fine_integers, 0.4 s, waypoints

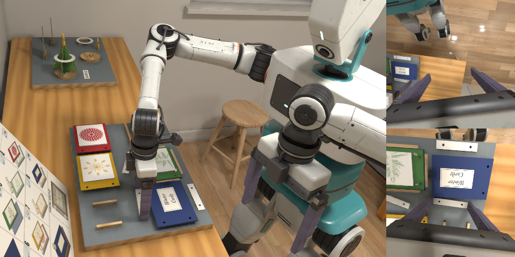R 484 -173 36, 0 0 -100, 35 94 0, 107. L 401 183 260, 0 0 -100, 0 100 0, 128. Base. Camera 872 478 792, -53 -65 -55, -82 56 12
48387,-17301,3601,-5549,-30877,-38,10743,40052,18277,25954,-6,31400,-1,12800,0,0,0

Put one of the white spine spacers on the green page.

46384,-18648,8352,-9649,-29888,28,10220,40041,18281,25960,-7,31400,-1,12800,4,0,0
